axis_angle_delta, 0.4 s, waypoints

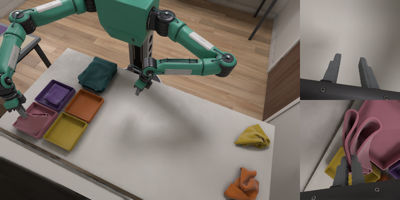R 815 -228 173, 26 26 -93, -66 -65 -37, 7. L 433 254 182, 15 -20 -97, -97 14 -18, 34. Base. Camera 934 502 1049, -47 -17 -86, -40 92 4

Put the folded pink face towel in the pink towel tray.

right position: -6.1 -6.0 -8.6; rotation: 0.70 -0.71 -0.03 7.1; gripper: 0.5
left position: 0.0 0.0 0.0
base: 0.0 0.0 0.0
